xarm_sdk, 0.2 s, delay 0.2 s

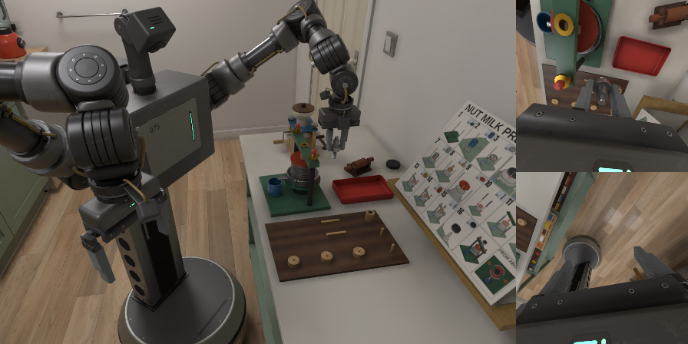R 423 -386 343, 0 0 -100, 0 -100 0, 110. L 519 283 231, 0 0 -100, 77 64 1, 31. Base. Camera 810 -619 768, -44 70 -56, 85 53 -2
right.set_servo_cartesian([423.5, -386.4, 343.4, -180.0, 0.1, 0.0])
right.set_gripper_position(850)
left.set_servo_cartesian([519.4, 282.5, 231.2, 179.7, 0.0, 129.8])
left.set_gripper_position(236)
base.move(0.0, 0.0, 0.0)

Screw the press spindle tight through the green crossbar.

right.set_servo_cartesian([422.9, -386.3, 343.9, -180.0, 0.0, 0.0])
left.set_servo_cartesian([426.1, 293.5, 264.8, 180.0, -0.3, 157.9])
left.set_gripper_position(3)
